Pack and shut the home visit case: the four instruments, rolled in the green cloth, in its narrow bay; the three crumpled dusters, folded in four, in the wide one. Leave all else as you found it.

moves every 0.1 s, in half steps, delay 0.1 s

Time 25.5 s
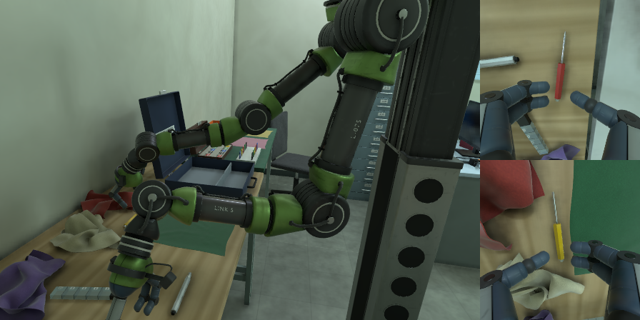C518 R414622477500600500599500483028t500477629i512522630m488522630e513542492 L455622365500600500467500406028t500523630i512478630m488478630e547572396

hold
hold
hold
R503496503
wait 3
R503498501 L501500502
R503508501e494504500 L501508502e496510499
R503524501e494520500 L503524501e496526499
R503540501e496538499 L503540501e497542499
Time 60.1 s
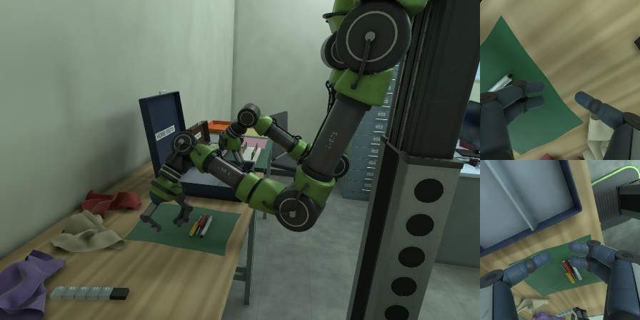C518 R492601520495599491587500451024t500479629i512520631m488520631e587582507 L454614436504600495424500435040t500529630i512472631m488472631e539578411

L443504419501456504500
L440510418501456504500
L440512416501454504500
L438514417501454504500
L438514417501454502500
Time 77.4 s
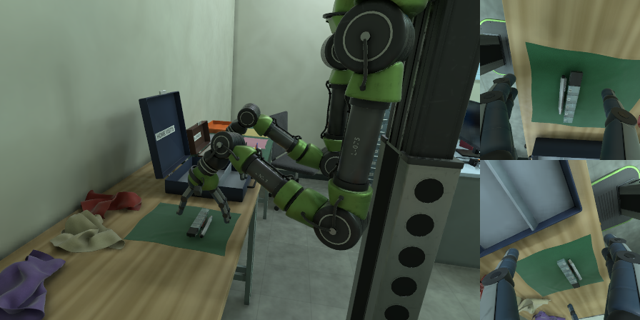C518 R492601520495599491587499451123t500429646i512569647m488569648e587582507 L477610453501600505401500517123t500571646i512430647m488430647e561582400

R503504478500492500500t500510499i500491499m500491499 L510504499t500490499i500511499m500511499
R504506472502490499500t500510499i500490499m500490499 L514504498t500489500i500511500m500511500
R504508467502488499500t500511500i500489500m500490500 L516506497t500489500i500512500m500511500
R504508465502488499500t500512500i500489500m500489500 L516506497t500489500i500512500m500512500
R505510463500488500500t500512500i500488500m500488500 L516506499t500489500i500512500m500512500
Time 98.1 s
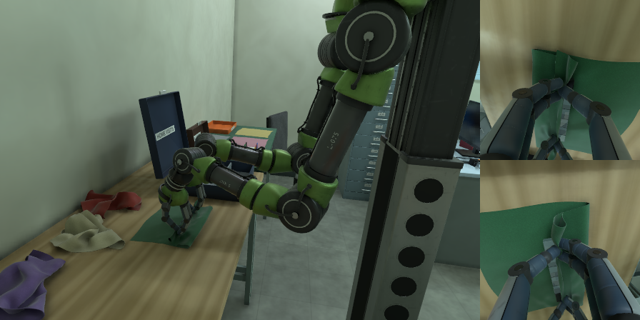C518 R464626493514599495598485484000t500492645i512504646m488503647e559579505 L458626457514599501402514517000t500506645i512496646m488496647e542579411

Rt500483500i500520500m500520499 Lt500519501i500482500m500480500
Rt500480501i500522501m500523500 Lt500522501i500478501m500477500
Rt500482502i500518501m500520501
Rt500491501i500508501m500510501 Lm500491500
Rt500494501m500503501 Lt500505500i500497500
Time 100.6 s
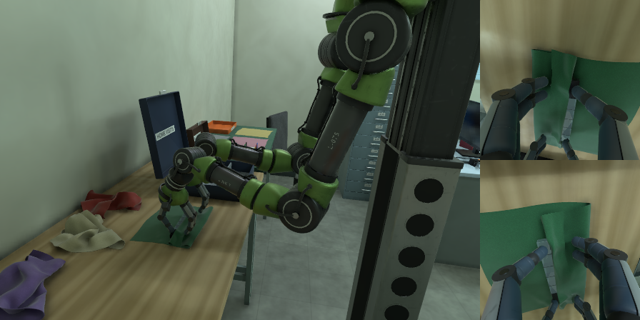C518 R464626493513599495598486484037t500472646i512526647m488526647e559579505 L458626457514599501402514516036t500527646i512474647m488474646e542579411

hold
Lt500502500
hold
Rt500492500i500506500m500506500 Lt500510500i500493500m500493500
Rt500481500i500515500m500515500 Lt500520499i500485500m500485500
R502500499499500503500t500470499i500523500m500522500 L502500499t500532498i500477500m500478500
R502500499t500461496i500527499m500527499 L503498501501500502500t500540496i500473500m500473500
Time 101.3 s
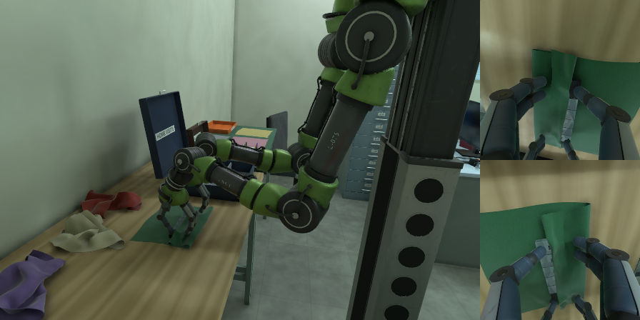C518 R464626493513599495598486483046t500467646i512531647m488531647e559579505 L458626457514599501402514516047t500533645i512469647m488468646e542579411

R503498497497500505500t500476498i500522499m500522499 L504496501503500503500t500523499i500479500m500479500
R503492497498500507500t500492500 L505492503504500507500t500506501
R505490496499502509500t500503502 L507492502504500507500t500495502
R505490496499502511500 L507490502504500507500t500494502
R505492494499500509500t500503501 L507492502504500507500
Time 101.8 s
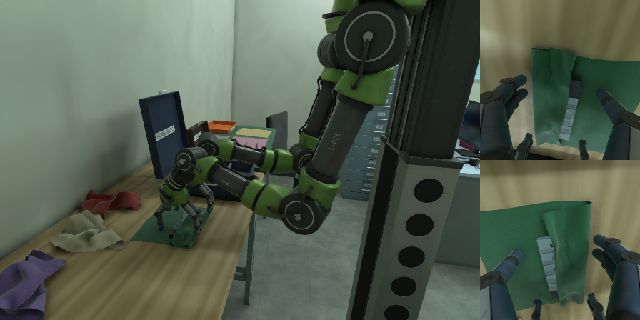C518 R464625493510599494598489484106t500436645i512559646m488559647e561580505 L459625457512599503402511517105t500564645i512442647m488442647e544580410

R505494494497500509500m500501500 L504492501504500507500
R502496493 L505494503504500507500
R504498492497500505500 L505496503504500505500
R504498492497500505500 L508498504504500505500
R504498492 L508498504503500503500
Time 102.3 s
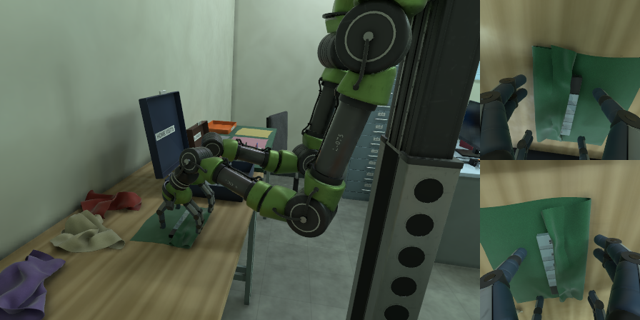C518 R465624491504600492598494483104t500439646i512559646m488560646e564580505 L459624458507600506402506517102t500560646i512441647m488441647e547580408

R504498492497500505500 L508498504503500503500
R503500491 L508498504503500503500
R503500491497500503500 L508500506505500503500
R503500491 L508500506505500503500
R505500490497500503500 L508500506505500503500
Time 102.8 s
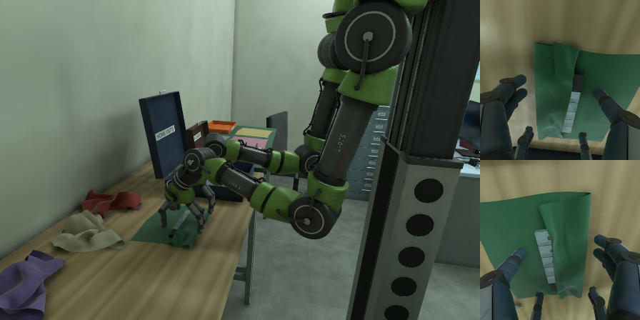C518 R465624490502600490599497483104t500439646i512559646m488560646e566581505 L461624459505600508401503517102t500560646i512441647m488441647e549581407

R505500490 L508500504503500503500
R506500492497500505500 L508500504503500503500
R504500492 L506500505503500503500
L506500505
R503500495 L505500503503500501500
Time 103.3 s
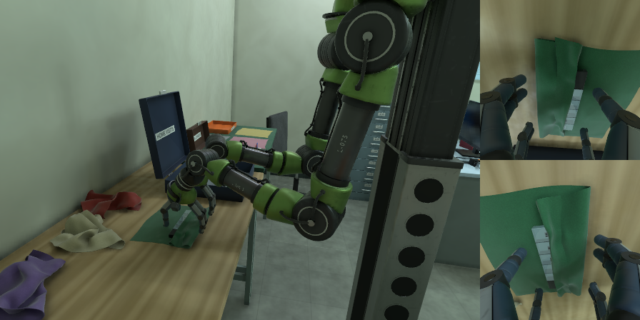C518 R466624488499599489599499483104t500439646i512559646m488560646e568581506 L462624460503599511401501517102t500560646i512441647m488441647e550581406

hold
hold
hold
R502502499 L502502499
R502506499 L502506499
R502512499 L502514499
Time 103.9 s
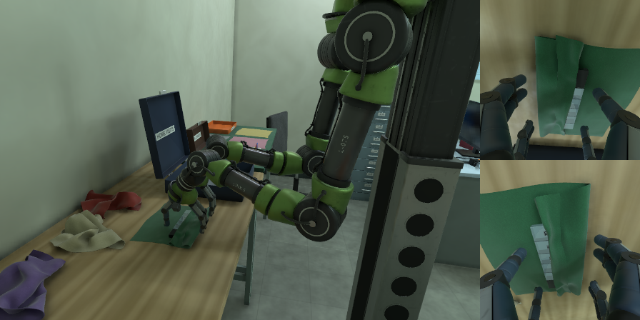C518 R466625487499599489599499483104t500439646i512559646m488560646e568581506 L462624460502599512401500517102t500560646i512441647m488441647e551581406

R502518499 L502518499
R502522499 L502520499
R502522499 L502520499
R502518499 L502518499
R502514499 L502514499
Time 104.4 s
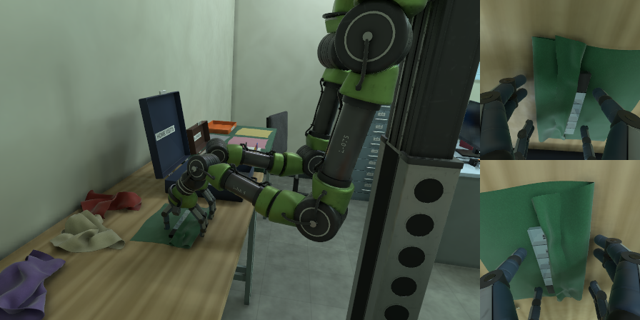C518 R466629487499599489599499483104t500439646i512559646m488560646e568581506 L462628460503599512401501517102t500560646i512441647m488441647e551581406

L502508499
hold
hold
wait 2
R502500499499500503500t500508500i500491500m500491500 Lt500492500i500508500m500508500
Rt500511500i500487500m500488500 Lt500488500i500511500m500512500
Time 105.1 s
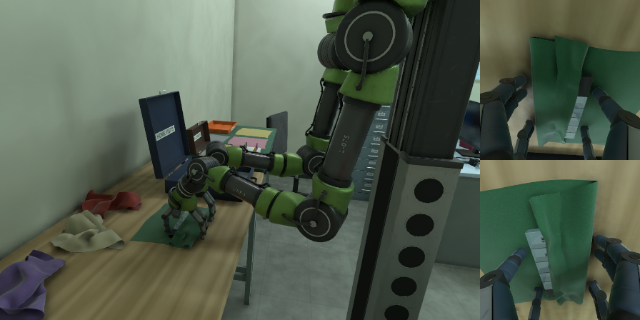C518 R466630487499599489599499483104t500439646i512559646m488560646e568581506 L462630460503599512401501517102t500560646i512441647m488441647e551581406

Rt500511500m500488500 L504498501501500502500t500488500i500511500m500512500
R503498501t500511500i500486501m500488500 Lt500489500i500512500m500512500
R504498501t500511500i500486501m500488500 L504498501t500488500i500512500m500512500
R504498501499500503500t500511500i500487501m500488500 L504498499t500488500i500512500m500512500
Rt500512500i500488500m500488500 L504498499t500488500i500512500m500512500
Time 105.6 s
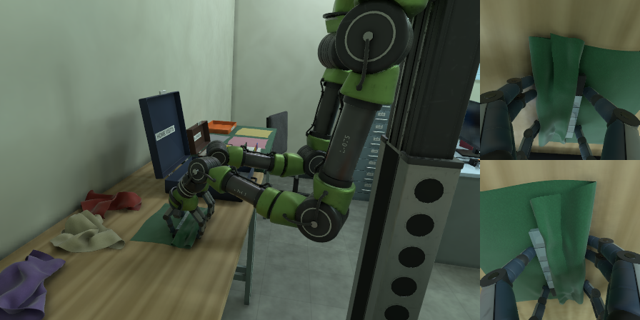C518 R466630487499599488599499483072t500455646i512545647m488543646e569581506 L463630460502599512401500517070t500544646i512456647m488457647e552581406

R506500498t500498500i500488500m500497500 L506498498t500501500i500512500m500501500
Ri500488500m500501500 Li500512500m500499500
R506500498i500488500 L506498498t500497500i500501500m500502500
R506502500t500513498i500495499m500491499 Lt500485498i500504499m500511499
R506502500501500502500t500526495i500490497m500481497 L506500500t500475494i500510497m500519497
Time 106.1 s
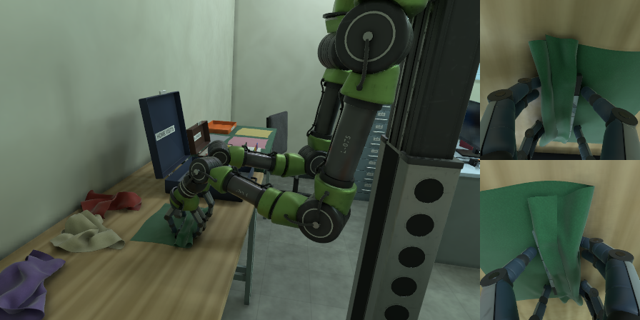C518 R467630487498599488599500483065t500454646i512532647m488541647e570581506 L463629460502599512401500517058t500540646i512468647m488461647e553581405

R506502500t500533492i500485496m500475496 Lt500471491i500518495m500523495
R506500498t500528492i500482496m500479496 L506500500t500473491i500519495m500522495
R508502498t500525493i500483496m500479496 Lt500476493i500518496m500521495
R506504498t500520494i500484496m500481496 L506502498t500482494i500514497m500521495
R508506499 Lt500483495i500513497m500519496
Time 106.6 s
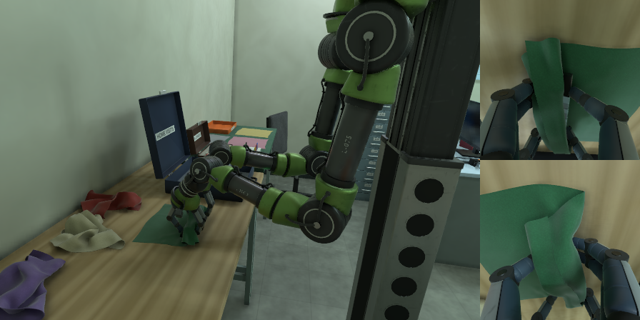C518 R468629487497599488599501483032t500476642i512524645m488526645e571581506 L464629460502599512402500517030t500521642i512476644m488472645e553581405

R510508499t500517495i500487497m500483496 L508506499t500487497i500512498m500516497
Rt500509499i500490498m500489498 L506510500t500496501i500505500m500507500
R508514499t500489505i500505503m500507503 L506510500t500503503i500501501m500499502
Rt500488505i500506503m500509503 L508510499t500507504i500498501m500495502
R508514499t500488504i500507503m500509503 Lt500505503m500495502
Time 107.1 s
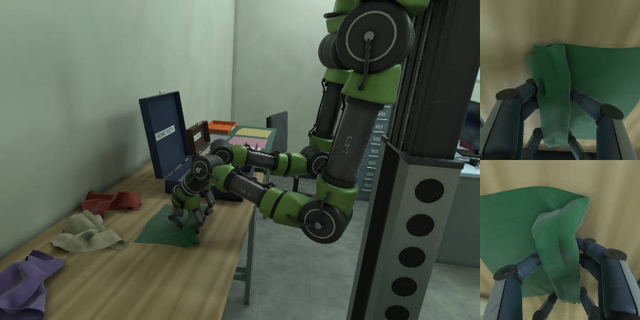C518 R469629487497599488599501483033t500474645i512525646m488524646e572582506 L464628460502599512401500517019t500519643i512482644m488484644e553581405

R506508500t500493502 Li500497502
Rt500498501i500503501m500499500
R502498499t500503499 L502498499i500496503m500499501
Rt500505499
L500500500
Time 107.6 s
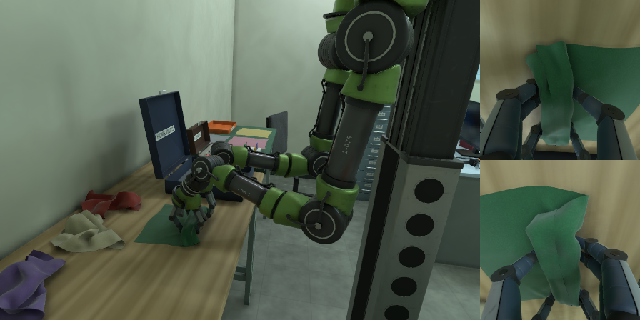C518 R469629487498599488599500483040t500469647i512526647m488527647e572582506 L465628460502599512401500517025t500522645i512480646m488479646e554582405

hold
R502500499t500502499i500501500 Lm500501500
hold
hold
hold
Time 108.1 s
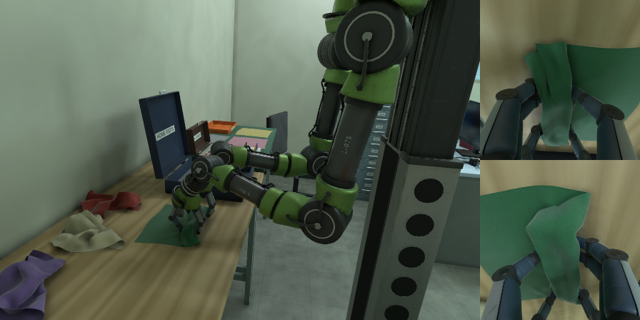C518 R469629487497599488599500483037t500473645i512528647m488526647e572582506 L465628460502599512401500517026t500522645i512478647m488479646e554582405

Rt500494500i500506499m500506499 Lt500501500m500499500
Rt500484500i500517499m500514500 Lt500508501i500492500m500492501
Rt500479500i500526498m500520500 L504500499t500520501i500481500m500481501
Rt500484500i500518499 Lt500525500i500476500m500476500
Ri500507500
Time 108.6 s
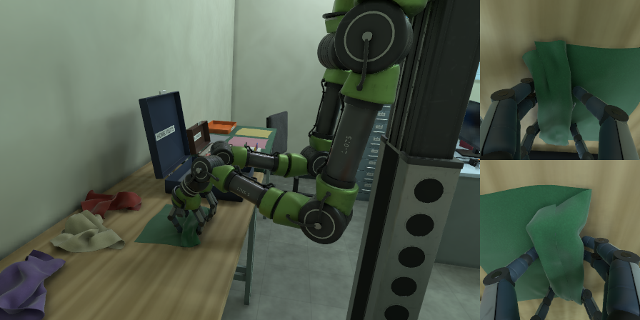C518 R469630487497599488599500483068t500457645i512545646m488540647e572582506 L465628460502599512401500517047t500533646i512468647m488469647e554582405

Lm500488499
hold
hold
Lm500499500
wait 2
L504498499
hold
L504500499
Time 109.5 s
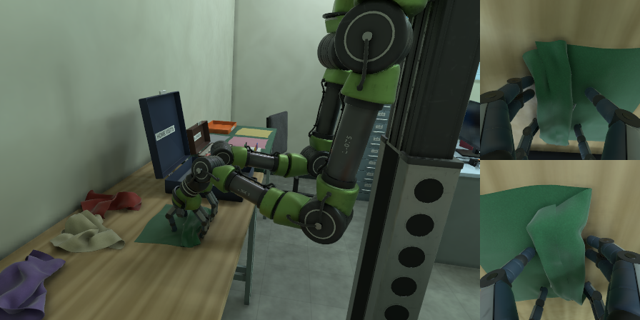C518 R469629487497599488599501483078t500452645i512547646m488546647e572582506 L465628460502599512401500517077t500548645i512453647m488453647e554582404

L504500501
hold
L504500499
L504500499
hold
L504500499
R500498500
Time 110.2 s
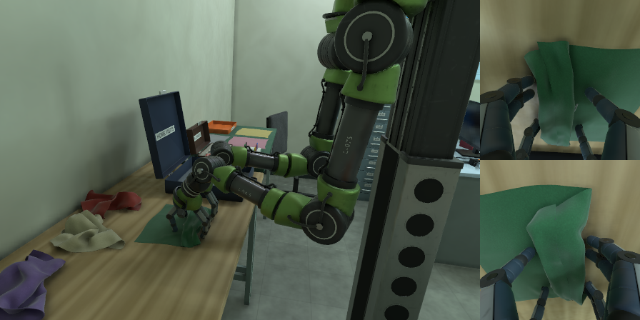C518 R469629487497599488599501483078t500452645i512547646m488546647e572582506 L466629460502599512401500517077t500548645i512453647m488453647e554582404

L504500499
L504498499
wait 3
R502496499 L502496499
R502492499 L502492499
R502484499 L502486499
R502478499 L502478499
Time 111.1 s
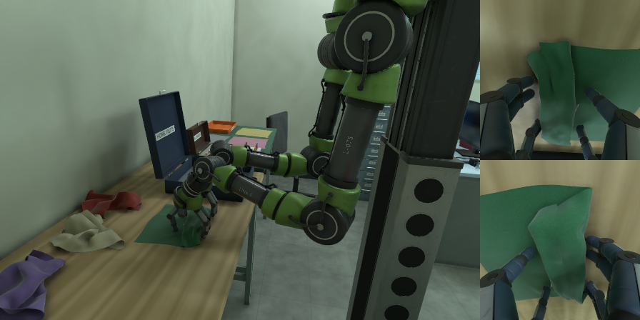C518 R469629487497599488599501483078t500452645i512547646m488546647e572582506 L466628460502599512401500517077t500548645i512453647m488453647e555582404

R503472501 L500472500
R503466501 L500466500
R501464502 L500464500
R499462503 L497464499
R487464506502500499500 L485466500498500501500
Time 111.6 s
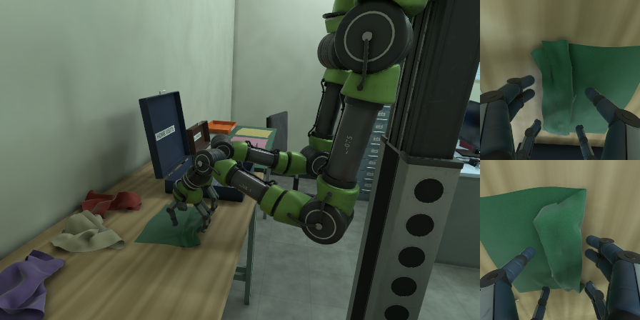C518 R469623487497599488599501483078t500452645i512547646m488546647e572582506 L466622460502599512401500517077t500548645i512453647m488453647e554582404

R476468510 L471470501
R455474516504500499500 L446474502496500501500
R440480521506500498500 L427480502494500502500
R431486526506500498500 L419486503
R433488526506500498500 L422488504494500502500
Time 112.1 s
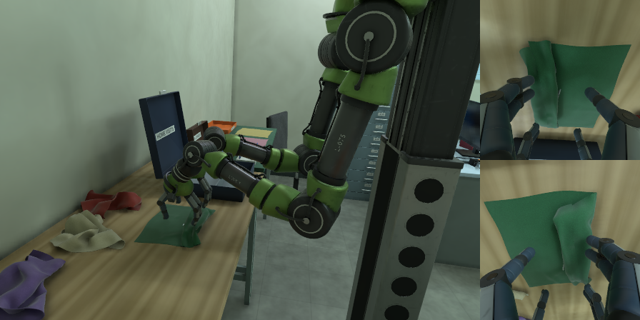C518 R460617490498600490599500483078t500452645i512547646m488546647e562580505 L455617460501600509401500517077t500548645i512453647m488453647e545580409

R446492521 L438490503
R462492514504500501500 L456492501496500501500
hold
R492496502
hold
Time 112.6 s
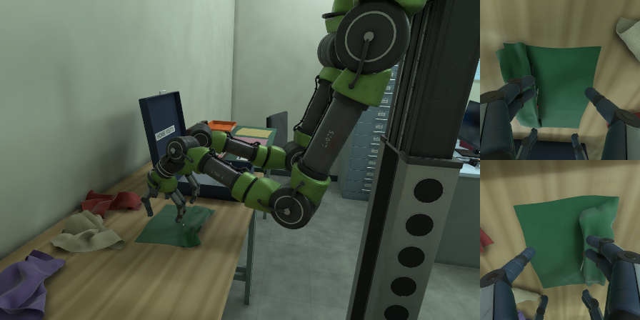C518 R452616493499600493599500483078t500452645i512547646m488546647e554578505 L446616460501600507401500517077t500548645i512453647m488453647e538578413

L500498500
hold
hold
R498500501t500509500i500491500m500492500 L498500501t500491500i500508500m500508500
R496502501t500512500i500488500m500488500 L496502501t500487500i500512500m500512500
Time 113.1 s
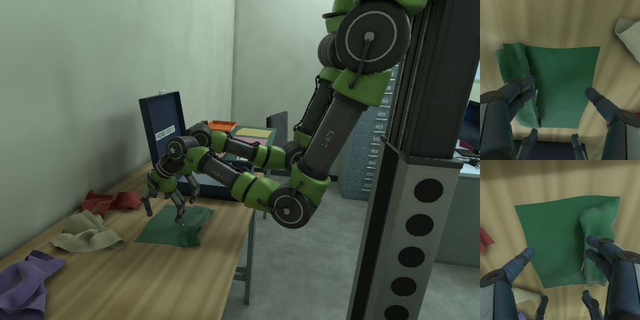C518 R452616493499600493599500483077t500452645i512547646m488546647e554578505 L446616460501600507401500517077t500548645i512453647m488453647e537578413

R490504503t500512500i500488500 L490504501498500501500m500512500
R485508505502500499500t500512500i500488500m500488500 L484508501t500488500i500512500m500512500
R477510507t500512500i500488500m500488500 L477510501t500488500i500512500m500512500
R473512507t500501500i500499500m500499500 L475514502498500501500t500497500i500502500m500502500
R471514507502500499500t500508498i500494499m500494498 L471514501496500501500t500489497i500509498m500509498
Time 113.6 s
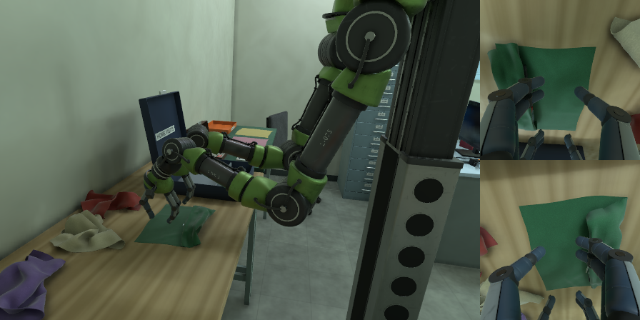C518 R448618494499600494599500483042t500470646i512530647m488530647e552577504 L443618461501600506401500517042t500529645i512470647m488470647e535577414

R469514508504500501500t500503500i500497500m500496500 L471514503t500497500i500505500m500505500
R469514508t500507499i500494499m500493499 L471516503t500490498i500509498m500508498
R471514507t500514496i500488498m500488498 L473516502498500501500t500501502i500501501m500501501
R474514504t500500501i500498500m500499500 L475516502t500495499i500505499m500504499
R480518504502500499500t500504499i500496499m500496499 L482518502t500504501i500498501m500499501
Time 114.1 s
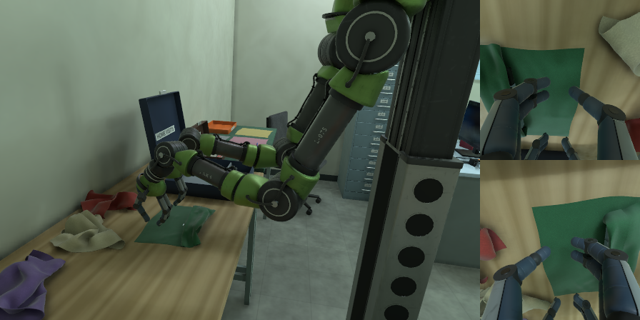C518 R442621496499600496599500483024t500480643i512522645m488521645e546575504 L437621461501600504401500517029t500523645i512477646m488476646e530575416

R486520502t500493502i500503501m500504501 L490520501
R492522502t500496501m500503501 L494522502t500504501
R498524501 L500522500
R500524500 L502522499
R502522499 L502522499
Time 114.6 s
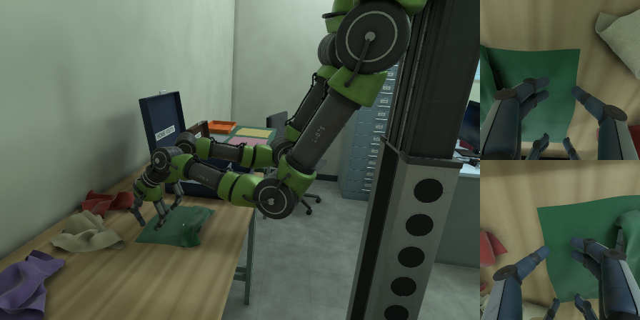C518 R439626496500600496599500483032t500475645i512524646m488524646e543574504 L434625461501600504401500517032t500525645i512476647m488476646e528574417

R502520499 L502520499
R502516499 L502516499
R502510499
L502504499
hold
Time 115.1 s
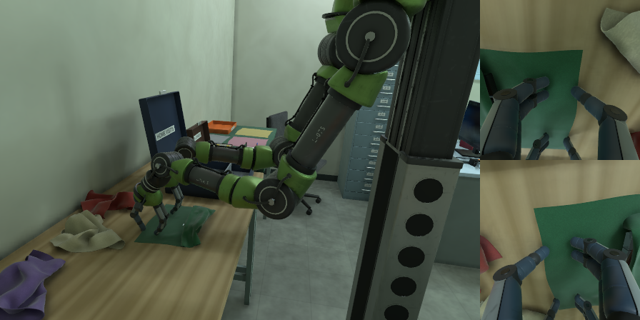C518 R439629496500600496599500483032t500475645i512524646m488524647e543574504 L434629461501600504401500517032t500526645i512476647m488476646e529574417

hold
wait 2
L502498499498500501500
R502500499 L502500499
R502504499 L502504499
R502506499 L502506499
